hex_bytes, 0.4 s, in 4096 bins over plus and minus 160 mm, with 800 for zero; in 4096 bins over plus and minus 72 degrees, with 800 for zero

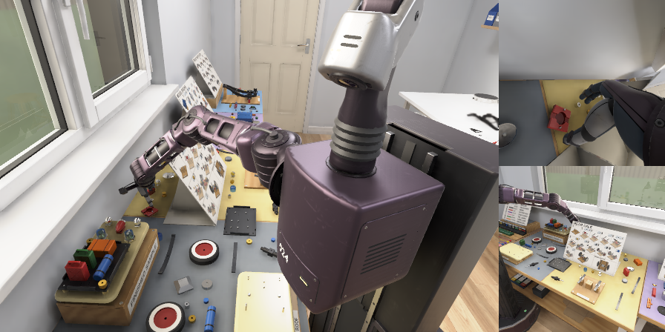R -352 660 878, 14 99 9, -55 0 84, 66, tips 13 0 105, 20 79 105, 5 79 105, -8 34 55, -18 33 50. Base. Camera 734, 2 50 86, 100 -3 0

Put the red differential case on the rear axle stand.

82A80590D80380F7F22E7800800800800800800800800800800800800800800800800800800
